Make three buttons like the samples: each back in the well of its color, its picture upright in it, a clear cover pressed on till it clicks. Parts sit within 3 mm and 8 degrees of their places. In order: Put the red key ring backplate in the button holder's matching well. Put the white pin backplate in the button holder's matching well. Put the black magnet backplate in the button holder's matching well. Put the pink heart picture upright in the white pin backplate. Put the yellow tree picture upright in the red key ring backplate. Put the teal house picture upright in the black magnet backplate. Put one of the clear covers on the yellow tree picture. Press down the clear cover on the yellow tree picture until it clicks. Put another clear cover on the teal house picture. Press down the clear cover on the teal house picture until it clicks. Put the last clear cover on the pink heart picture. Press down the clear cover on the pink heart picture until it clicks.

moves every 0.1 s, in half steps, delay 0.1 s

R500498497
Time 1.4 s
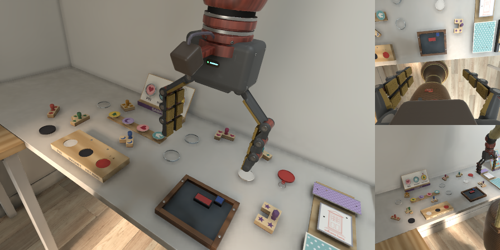C533 R513559318500600500583500444132e459422261

B502505500
B508516500
B514530500
B518540500
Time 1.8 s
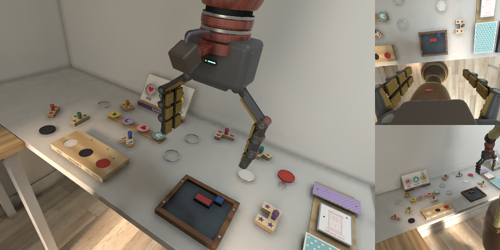C533 R510559323499600501583501444132e455422267

B519542500
B517536500
B511523500
R506494486
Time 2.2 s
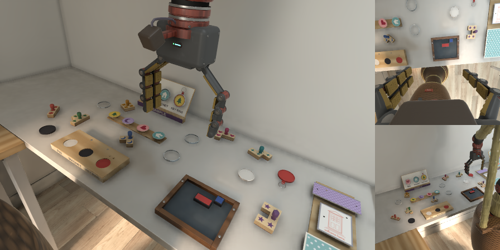C533 R500560340500600499583500444132e446422281

hold
hold
hold
hold
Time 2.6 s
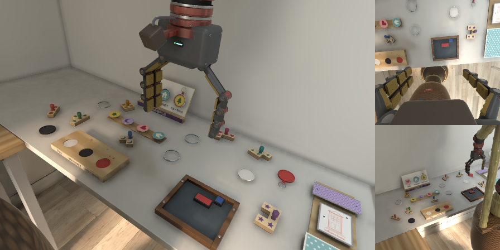C533 R501559338499600500583501444132e446422281

hold
hold
hold
hold
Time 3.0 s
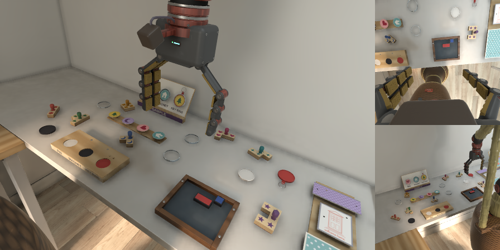C533 R501559339500600500583500444132e446422281

hold
R511504503
R522510509500502500460
R539518515500514500460
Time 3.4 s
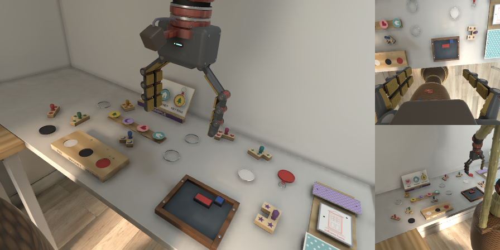C533 R503561340499600500583500444132e449423283

R555526520500530500460
R571534526500548500500
R584540531501562499460
R587542534500568497460
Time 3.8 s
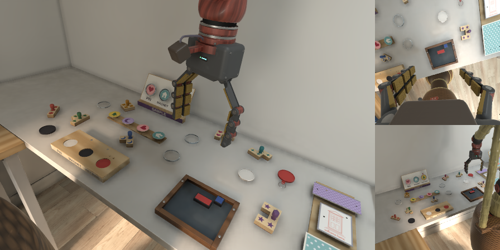C533 R518568346499600500559501419111e462429293

R585542532500568497460
R585542532502568496465
R587542534503568497500
R587542534501568499500
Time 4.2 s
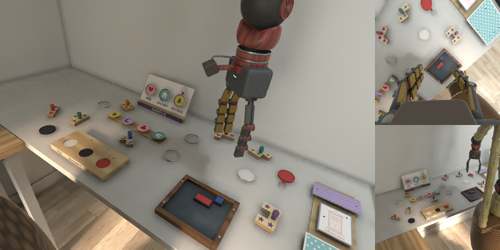C533 R537578353499600500512500401074e477440302

R585542535500568497500
R585542535502570496500
R585542535502570496500
R585542535500568497500
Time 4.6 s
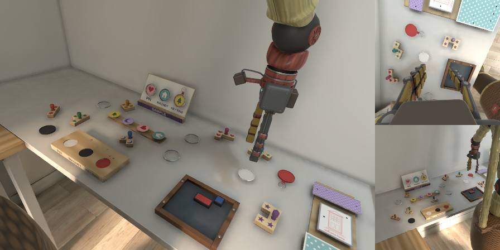C533 R556588361499600499461499408066e492454310

R585542535500568497500
R587542537502570496500
R585542535503570497500
R585542535503568497500
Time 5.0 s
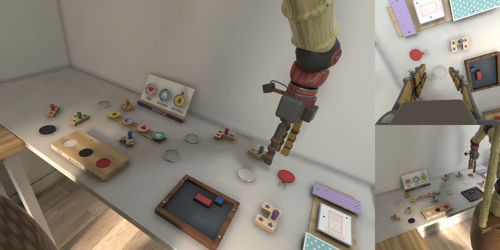C533 R575599368498600499421498439066e505472316

R581546534502568496500
R570550531502570496500
R556552524502570496500
R535548517502568496500
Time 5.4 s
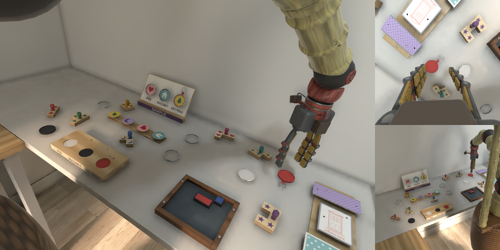C533 R591610375499600500401499487066e515493320

R517542509500566497500
R507530504500554497500
R501518501502540496500
R497508500503522497500
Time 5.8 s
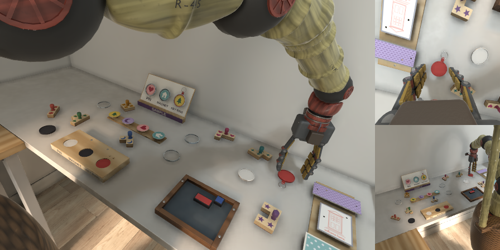C533 R594618376499600499404500527066e517501322

R497500500501506499500
R496498498
hold
hold
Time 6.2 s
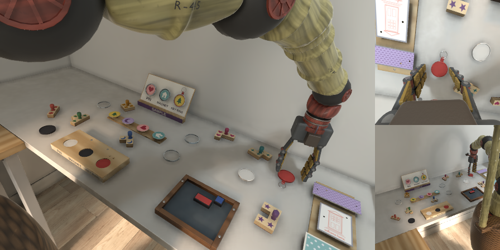C533 R594619376500600500405500530066e517502322

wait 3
R494492500
R493490498
hold
hold
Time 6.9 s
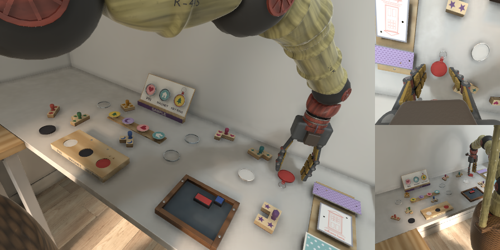C533 R594618376500600500405500530066e516500322

hold
hold
hold
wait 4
R494502503
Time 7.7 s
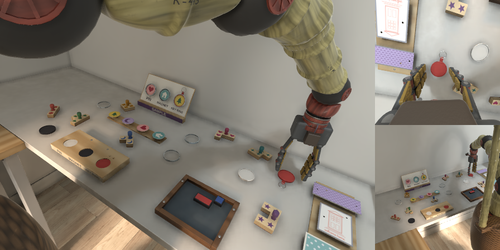C533 R594618376500600500405500530066e517500322

R494508505
R494514505
R496514504
R496512501
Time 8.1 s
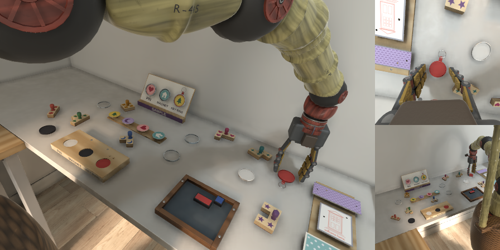C533 R593622377500600500405500530066e517503323

R496508498
R496504498
R497500500500500500483
hold
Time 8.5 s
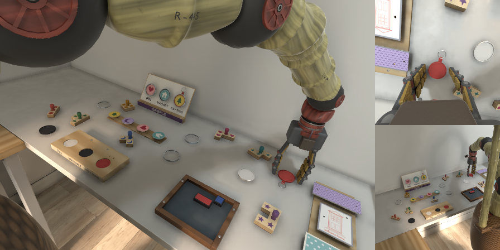C533 R593624377500600500405500530066e517505323

R496496498
hold
R496494498
hold
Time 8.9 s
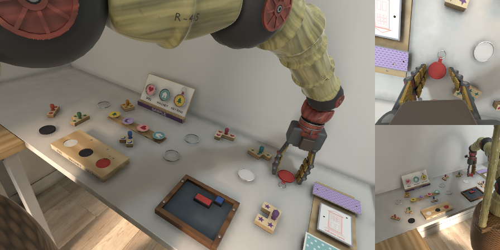C533 R593624377500600500405500530058e517505323

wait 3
R496496498500500500495
hold
hold
R497484500
R496468498500498500500
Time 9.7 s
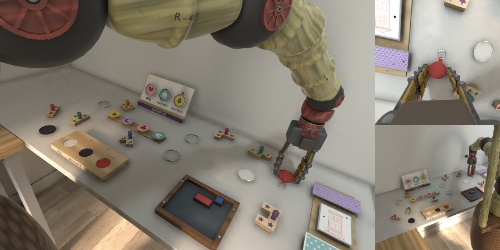C533 R593624377500600500405500530053e517504323

R489446500501488499500
R475436496500474500500
R444436495500458500500
R415450494499446501500
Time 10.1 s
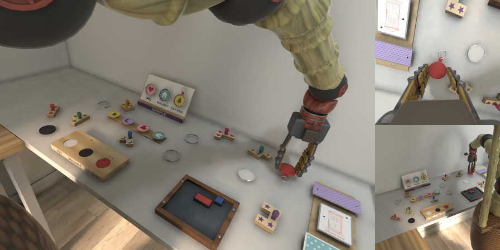C533 R590613377500600500401500516052e512490322

R397470495499440501500
R391486495499438501500
R390496494499438501500
R391496492499440501500
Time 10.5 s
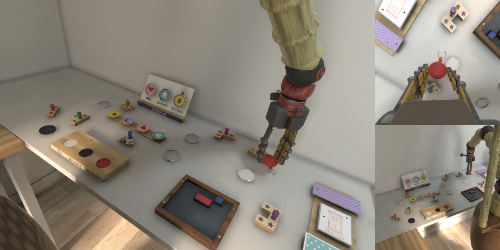C533 R568608377501600500404501472052e501474322

R391496492499440501500
R390496494499440501500
R391496495500440503500
R393496494500440503500
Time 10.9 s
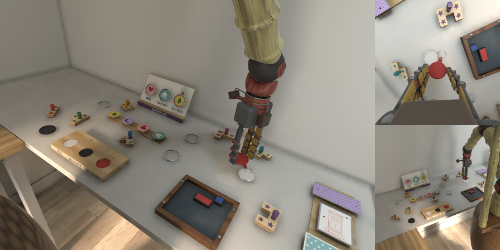C533 R544608376501600500427501432052e489463322

R393498494499440501500
R393498494499440501500
R393496494499440501500
R393496494500440503500
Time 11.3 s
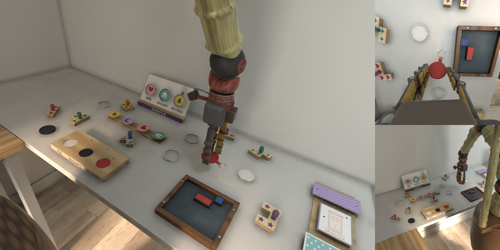C533 R521608375501600500464500407052e477456323

R393496494500440503500
R393498491500440503500
R394496492500440503500
R394498492499440501500
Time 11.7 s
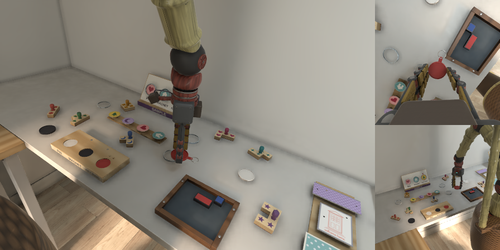C533 R498608374500600500509500400052e465451323

R395498494500440500500
R394498492500440503500
R394496492500440503500
R395496494500440503500
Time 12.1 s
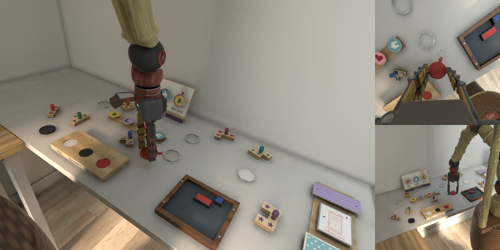C533 R474608373501600499552499415052e452448324

R401496494500440503500
R410500494500440503500
R424502495500440503500
R438504495500442503500
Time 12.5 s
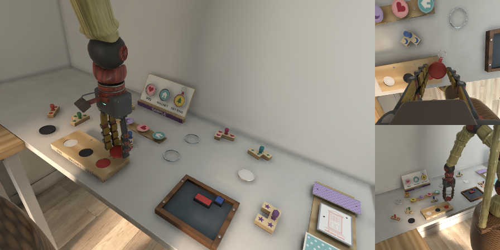C533 R454608372501600500585499447052e442446325

R461508496501454501500
R480512497501468501500
R493510498501482501500
R499506499
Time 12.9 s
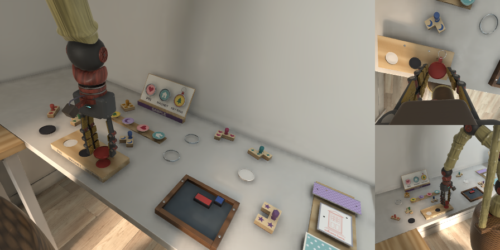C533 R446611372500600500597500476052e439448327

R500500497500500500500
hold
R501496499
hold
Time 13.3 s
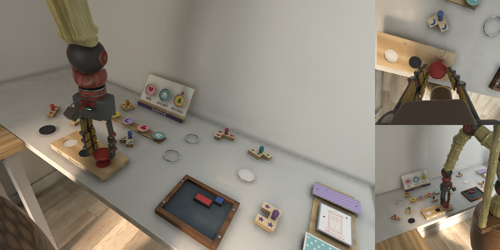C533 R446612372500600500597500477052e439448327

hold
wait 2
R504498496
hold
hold
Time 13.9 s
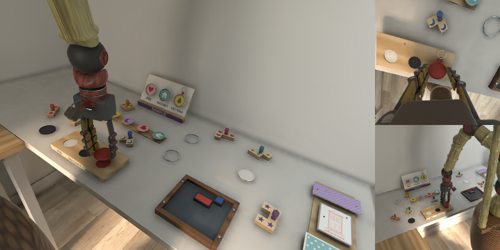C533 R446612372500600500597500476052e439448327

hold
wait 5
R500502494
R499508493
R497514491
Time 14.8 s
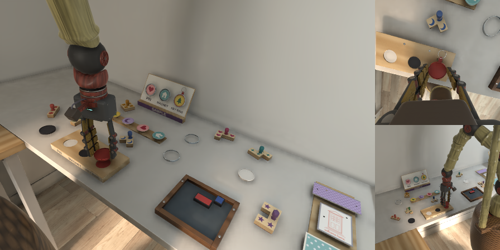C533 R446613372500600500597500476052e439449328

R499516493
R499516493
R499514496
R500510497
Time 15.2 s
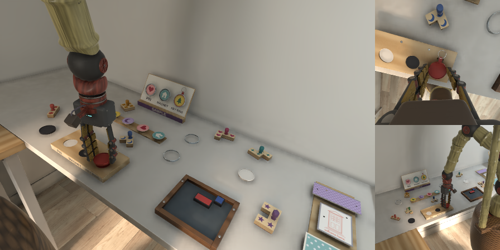C533 R446617371500600500597500476052e439451330

R501506499
R500504497
R500502497500500500510
hold
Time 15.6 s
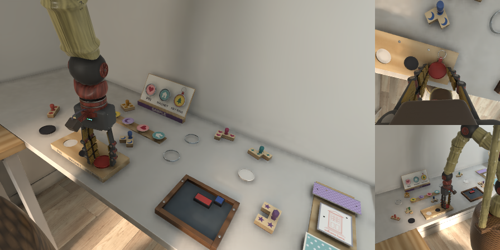C533 R446619371500600500597500476052e440453331

hold
R500498497
hold
hold
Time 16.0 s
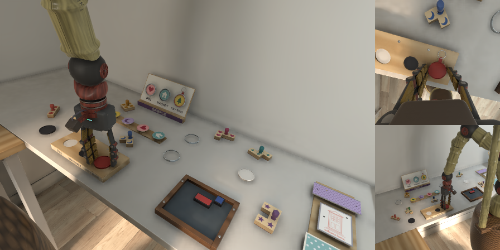C533 R446619371500600500597500476063e440453331

hold
hold
R502484496
R504468496500500500503
R520454498500502500500
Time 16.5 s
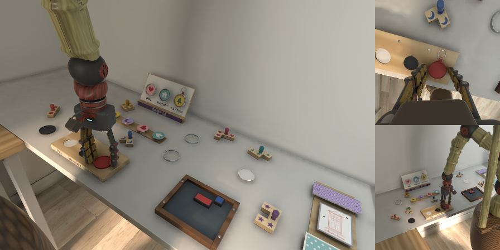C533 R446617371500600500597500476063e440451329

R541450500500504500500
R572460501500506500500
R599476503500508500500
R610490504500508500500
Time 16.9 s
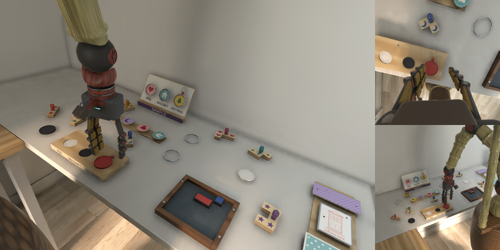C533 R457609371500600500596500473065e447446324

R613494504500508500500
R612496502499508499500
R612496502500506497500
R612498502500506497500
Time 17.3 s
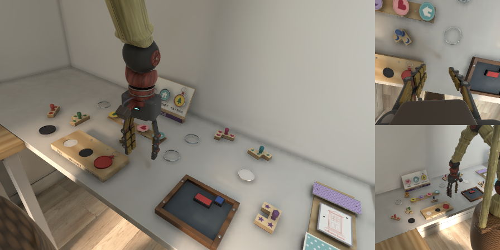C533 R482608372499600500595501468065e460449323

R612498502500508497500
R613498504500508497500
R612498502500508497500
R613498504500508497500
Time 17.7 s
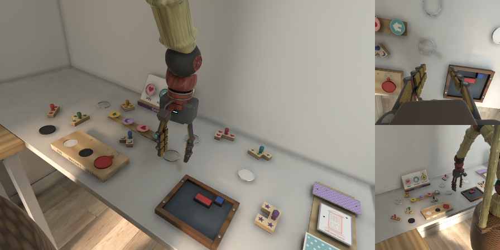C533 R506608372499600500593501463065e473454322

R612498502500508497500
R612498502500506497500
R612496502500508497500
R610498504501508499500
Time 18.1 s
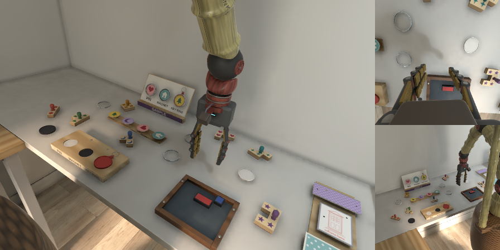C533 R530608373499600500591500458065e485461321

R609500505501508499500
R599510503499508499500
R583522501499506499500
R558534500500506497500
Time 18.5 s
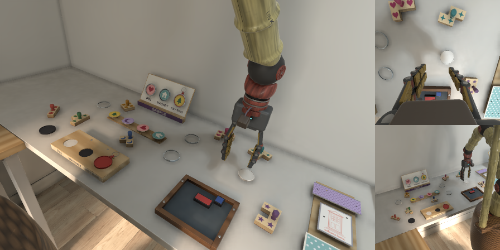C533 R553610374499600499588501452065e497471322

R533536500502508496500
R511530500
R500520500501504499500
R497510500
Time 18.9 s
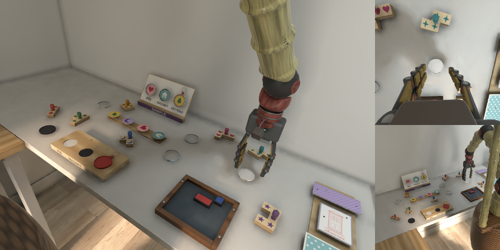C533 R560618374500600500586500449065e501478323

hold
R497498500
hold
hold
hold
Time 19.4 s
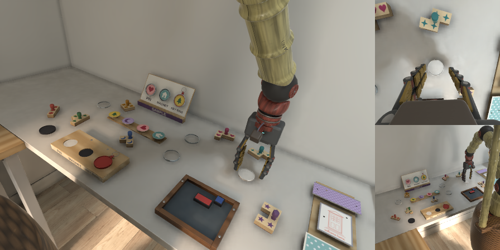C533 R560619374500600500585500448065e501478323

hold
R496496498
R494496500
hold
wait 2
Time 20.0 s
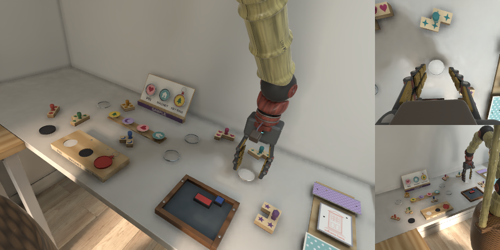C533 R560619374500600500585500448065e501478323

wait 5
R496506501
R496516504
R496518504
R499512501
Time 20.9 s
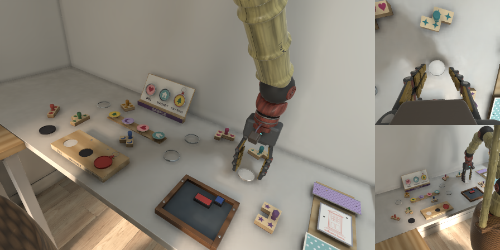C533 R559622375500600500585500448065e502480324

R499506499
R497504497500500500483
hold
R497498500
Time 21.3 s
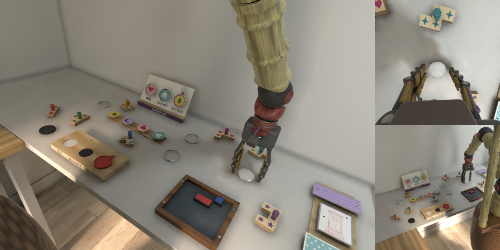C533 R559624375500600500585500448065e502481324

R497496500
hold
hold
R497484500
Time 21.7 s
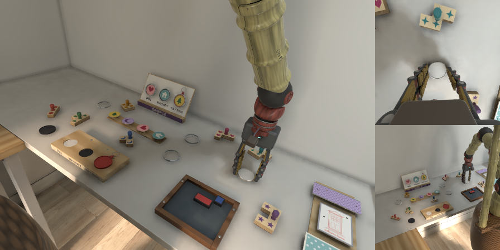C533 R559624375500600500585500448053e502481324

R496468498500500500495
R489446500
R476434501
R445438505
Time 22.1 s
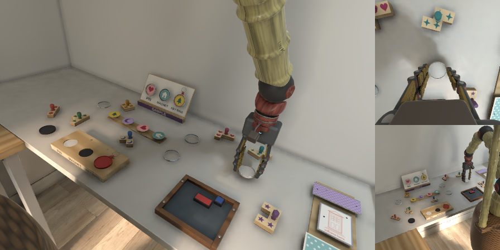C533 R558616375500600500585500448053e498474322

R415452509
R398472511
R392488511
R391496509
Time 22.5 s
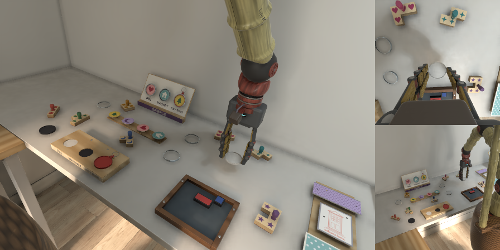C533 R540608377500600500585500448053e487463323

R392498511
R392496511
R394498509
R394496509
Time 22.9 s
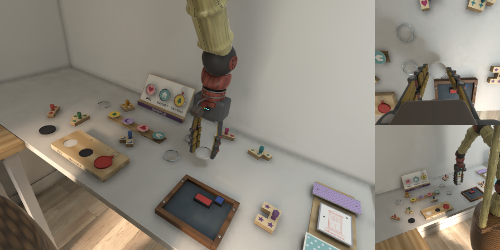C533 R516608380500600500585499448053e474457326

R394498509
R394496509
R394496509501500501500
R394496509
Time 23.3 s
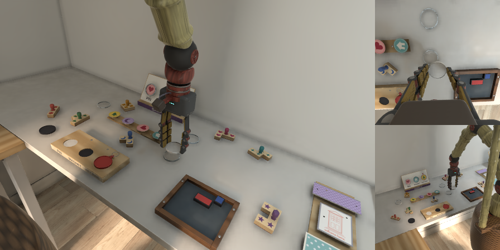C533 R493608383501600499585499448053e462454328

R394496509
R394498509
R394498509
R395496511
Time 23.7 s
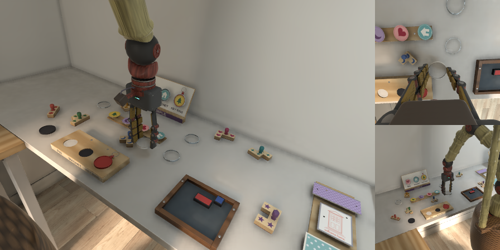C533 R467608386501600500585499448053e449451330

R395496508
R395496508
R394496509
R392496511
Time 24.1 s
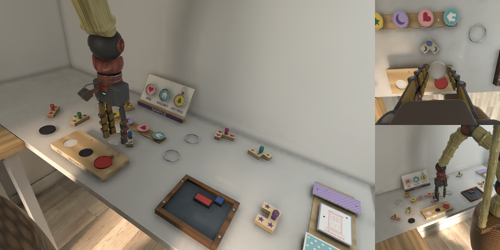C533 R446608388501600500585499448053e436451332

R395498511
R402498510
R409498508
R422502507
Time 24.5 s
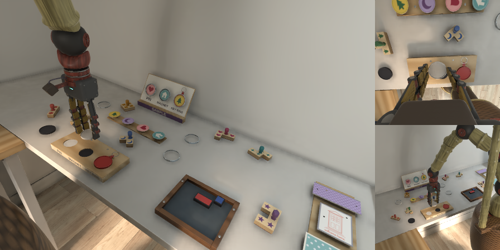C533 R424608391501600500585499448052e425451333

R439506505
R462510503
R480512502
R494510500
